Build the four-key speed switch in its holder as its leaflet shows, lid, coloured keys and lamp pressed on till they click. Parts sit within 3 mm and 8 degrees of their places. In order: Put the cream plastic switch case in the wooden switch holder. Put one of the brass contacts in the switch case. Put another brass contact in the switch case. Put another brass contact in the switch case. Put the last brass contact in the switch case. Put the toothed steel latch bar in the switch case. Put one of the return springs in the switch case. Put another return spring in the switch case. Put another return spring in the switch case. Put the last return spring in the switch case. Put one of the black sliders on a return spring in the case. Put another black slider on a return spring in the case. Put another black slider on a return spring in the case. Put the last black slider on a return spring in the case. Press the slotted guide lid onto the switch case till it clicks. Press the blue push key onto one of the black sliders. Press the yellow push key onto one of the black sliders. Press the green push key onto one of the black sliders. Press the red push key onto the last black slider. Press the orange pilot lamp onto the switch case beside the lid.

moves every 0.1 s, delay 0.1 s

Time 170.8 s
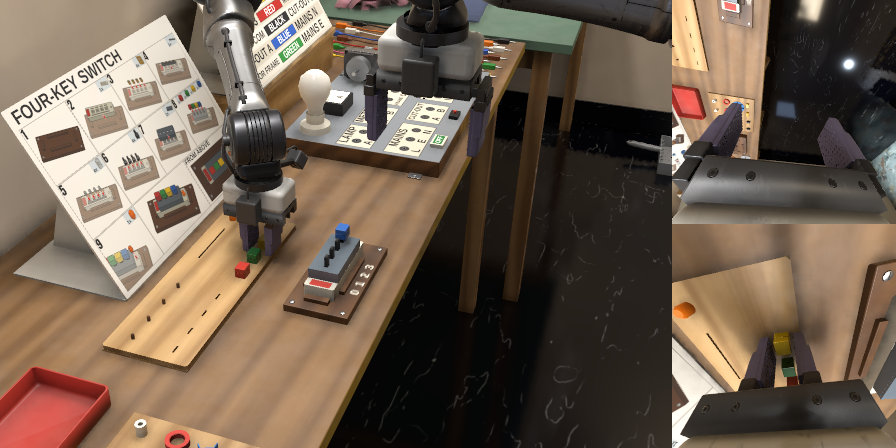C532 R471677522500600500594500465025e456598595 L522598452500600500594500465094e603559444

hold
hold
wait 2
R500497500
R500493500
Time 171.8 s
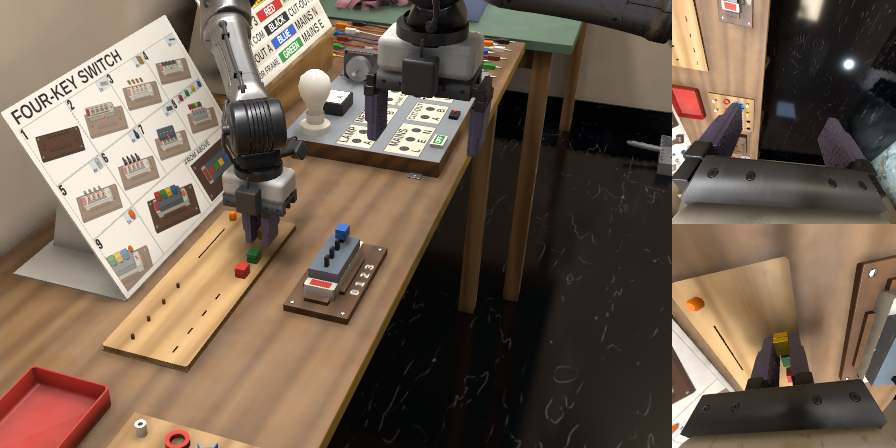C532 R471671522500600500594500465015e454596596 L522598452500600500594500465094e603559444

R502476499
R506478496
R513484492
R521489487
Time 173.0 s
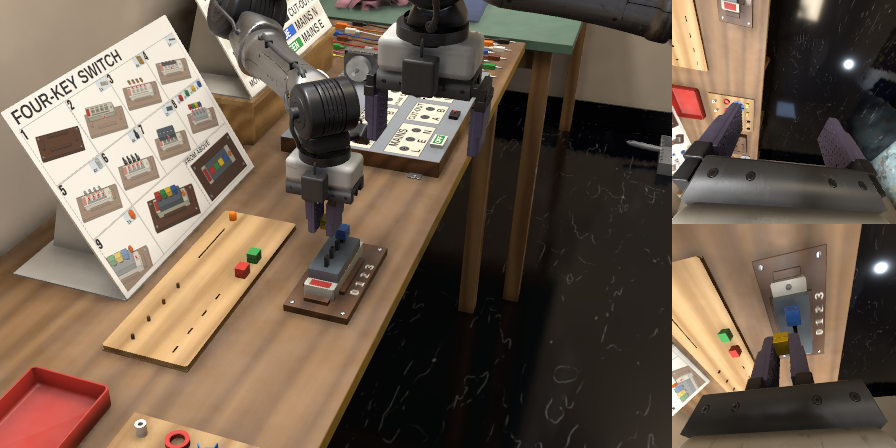C532 R496660507500600500593500465015e465607582 L522598452500600500594500465094e603559444

R504506498
R501504499
R500502500
R500501500
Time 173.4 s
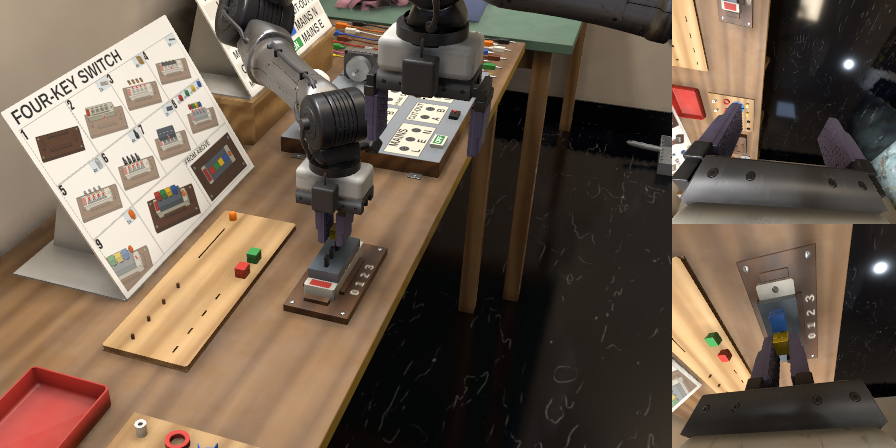C532 R498662505500600500594500465015e467609581 L522598452500600500594500465094e603559444

hold
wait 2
R500501500
R500502500
R500503500
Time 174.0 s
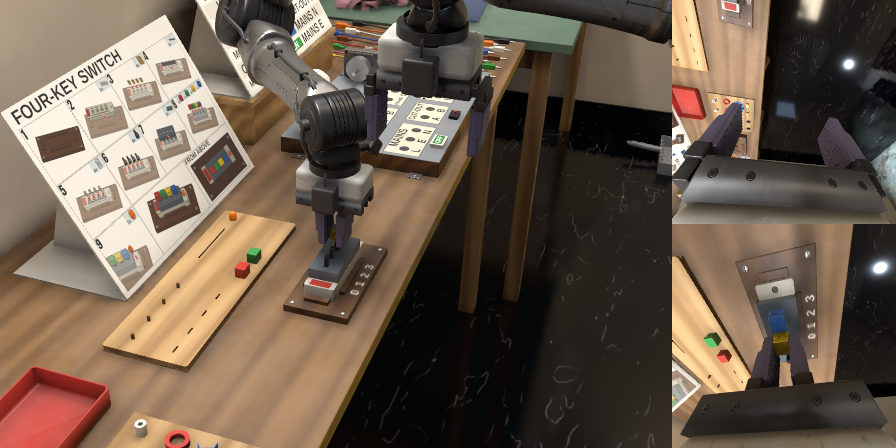C532 R498663505500600500594500465015e467609581 L522598452500600500594500465094e603559444

R500503500
R500504500
R500504500
R500504500
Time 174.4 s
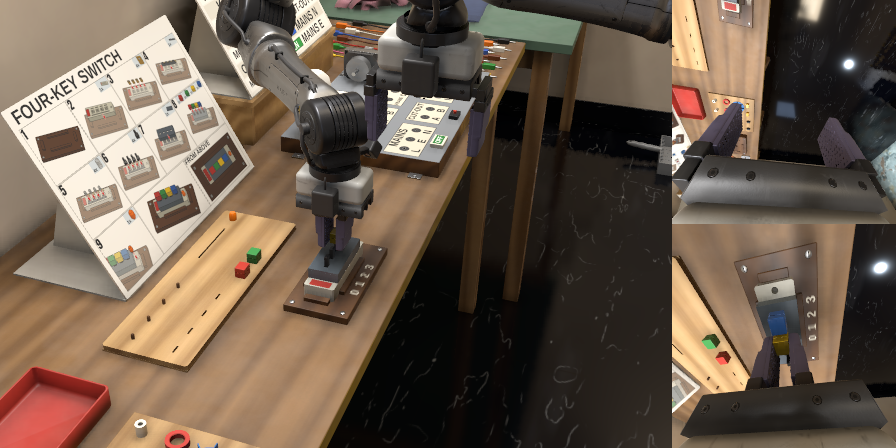C532 R498664505500600500594500465015e468609581 L522598452500600500594500465094e603559444

R500504500
hold
hold
R500503501
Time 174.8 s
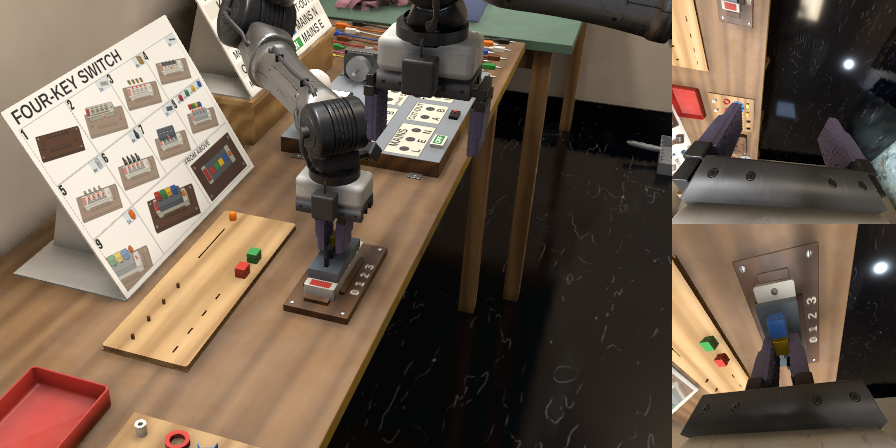C532 R498665505500600500594500465015e468609581 L522598452500600500594500465094e603559444

R500505501
R500506501
R500507501
hold
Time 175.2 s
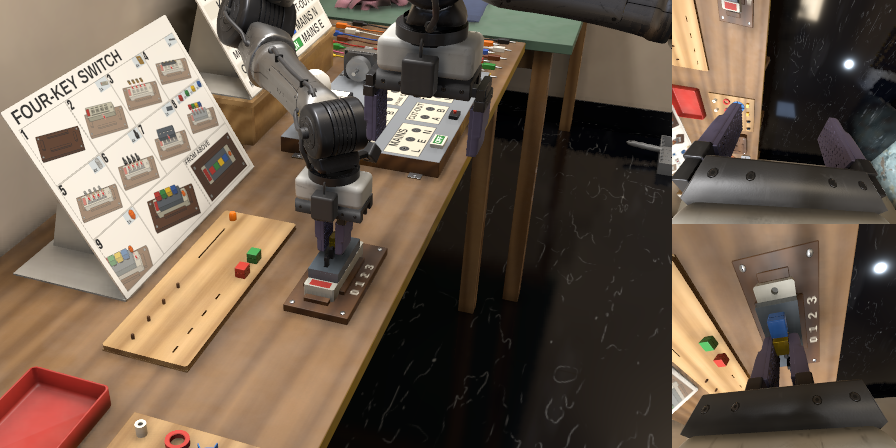C532 R498665505500600500594500465016e468609580 L522598452500600500594500465094e603559444

R500506501
R500504501
R500502501
R500501501
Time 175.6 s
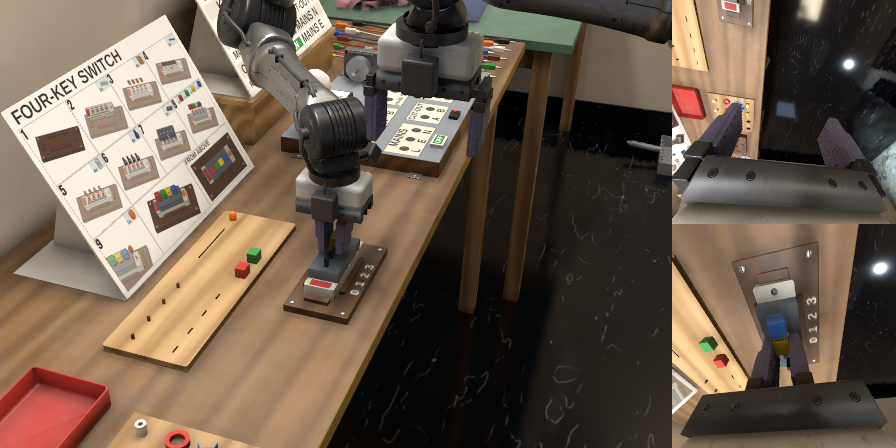C532 R498665505500600500594500465016e468609580 L522598452500600500594500465094e603559444

R500500501
hold
hold
hold
R500500500500500500510
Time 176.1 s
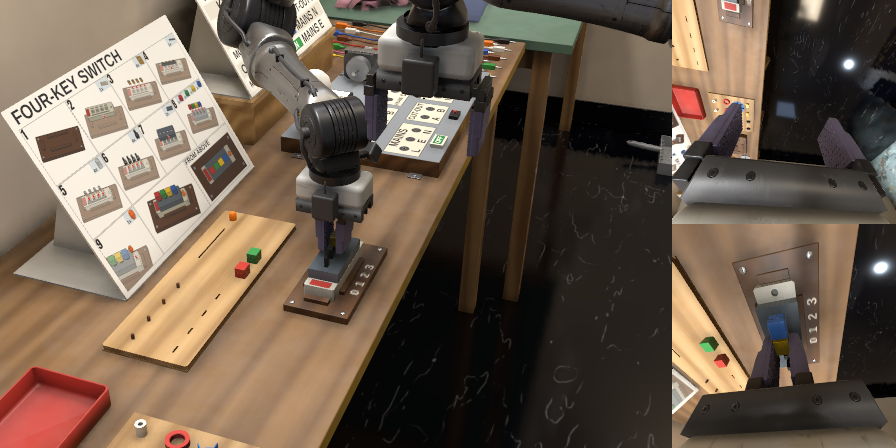C532 R498665505500600500594500465015e468609581 L522598452500600500594500465094e603559444

R500500500500500500507
hold
hold
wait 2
R500498500
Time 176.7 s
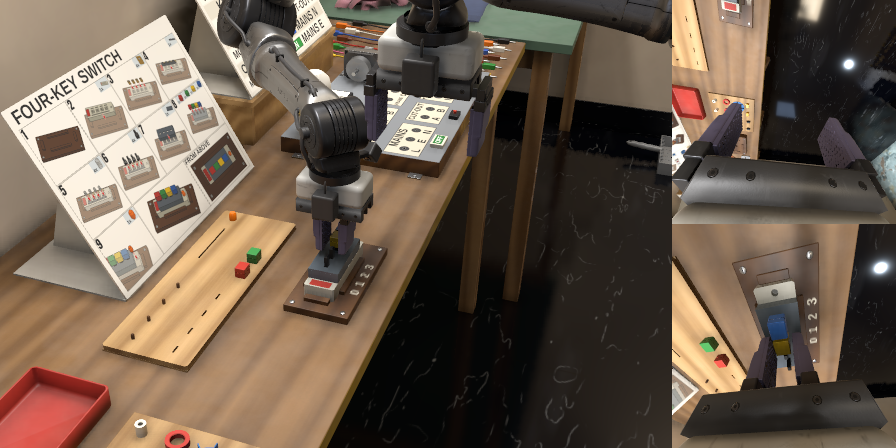C532 R498665505500600500594500465022e468609581 L522598452500600500594500465094e603559444

R500495500
R497490500
R493485501
R484486503500500500503
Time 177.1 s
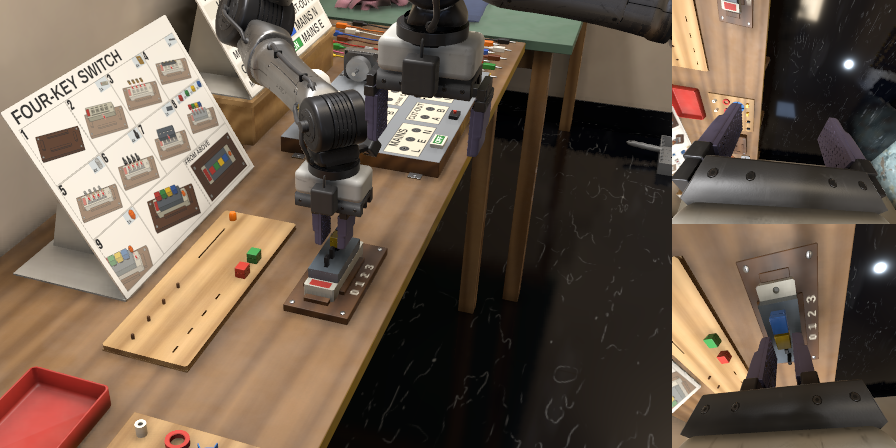C532 R498662505500600500594500465022e467608581 L522598452500600500594500465094e603559444

R474491506
R465496508
R460498509
R460500509
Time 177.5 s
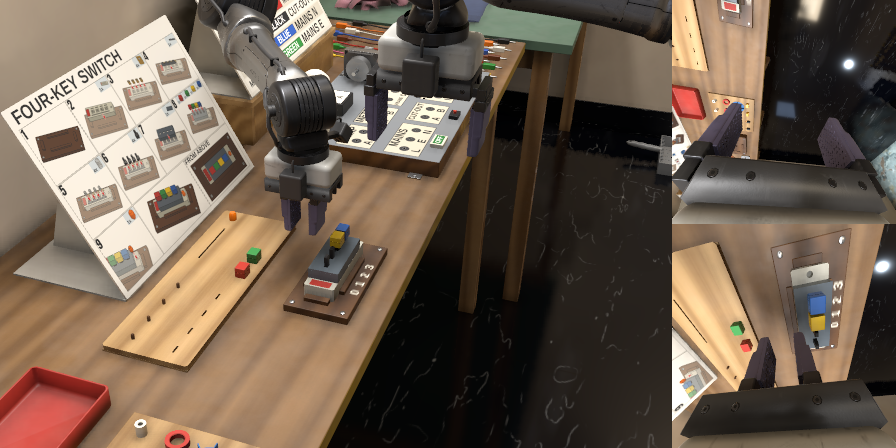C532 R483659509500600500594500465025e458602586 L522598452500600500594500465094e603559444

R463502509
R468505508
R476508505
R486512503
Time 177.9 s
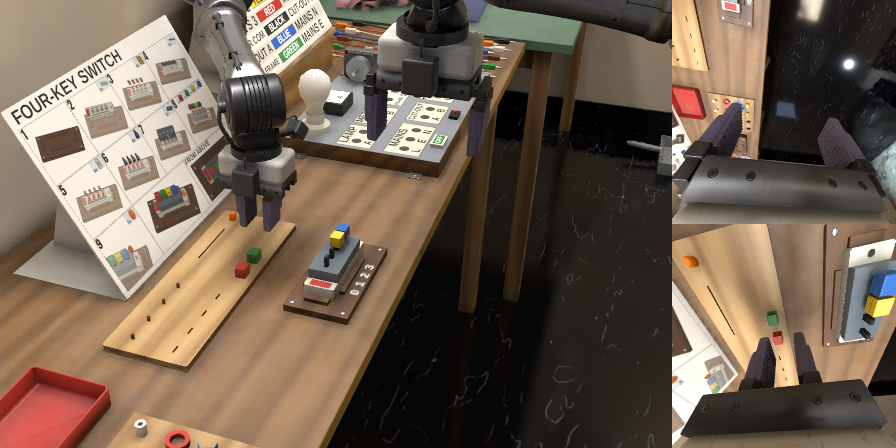C532 R471660512500600500594500465025e453597589 L522598452500600500594500465094e603559444

R493514502
R497515501
R499514500
R500511500
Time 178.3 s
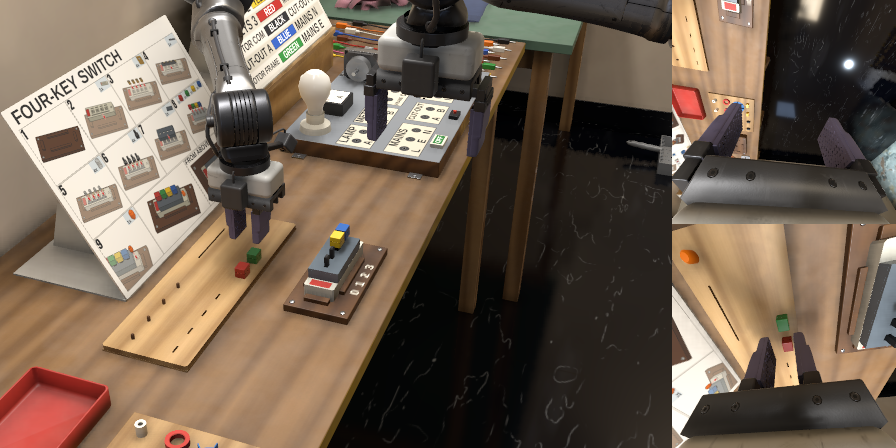C532 R468667512500600500594500465025e454597590 L522598452500600500594500465094e603559444

R501507500
R500504500
R500502500
hold
